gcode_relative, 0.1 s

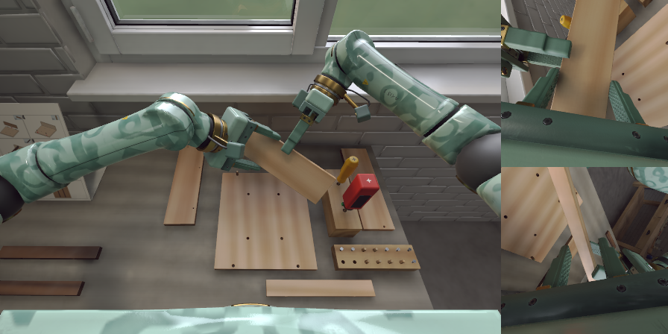R 444 -84 276, -51 53 -68, -68 25 69, 40. L 437 -30 269, 22 -74 -63, -43 50 -75, 72. Base. Head 0 55. Camera 119 0 664, 57 0 -82, 0 -100 0

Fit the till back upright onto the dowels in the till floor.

T1 G91 G1 X-3.9 Y4.2 Z-5.0
T2 G91 G1 X0.0 Y0.0 Z0.0 A0.0 B0.0 C0.0 S61.8
